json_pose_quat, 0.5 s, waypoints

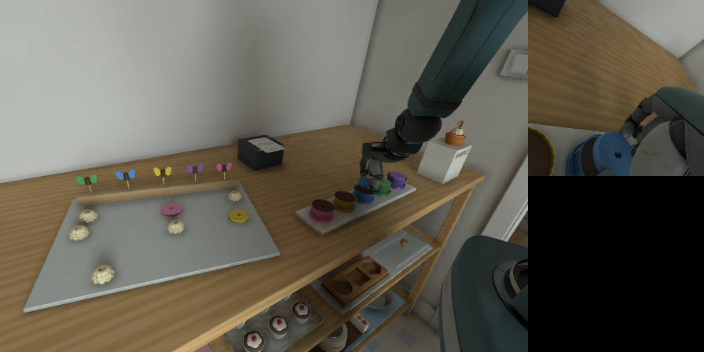R 268 -430 875, 0 -1 -100, 41 -91 0, 26, tips 16 18 107, 16 74 107, 6 43 65. Base. Camera 268 265 1213, 36 -81 -47, -90 -44 7
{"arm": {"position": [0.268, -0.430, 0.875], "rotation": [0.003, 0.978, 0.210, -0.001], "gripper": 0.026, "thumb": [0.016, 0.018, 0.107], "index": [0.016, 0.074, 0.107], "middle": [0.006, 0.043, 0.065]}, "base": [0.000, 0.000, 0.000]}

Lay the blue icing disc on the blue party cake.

{"arm": {"position": [0.269, -0.430, 0.860], "gripper": 0.011, "thumb": [0.016, 0.021, 0.106], "index": [0.017, 0.071, 0.106]}}
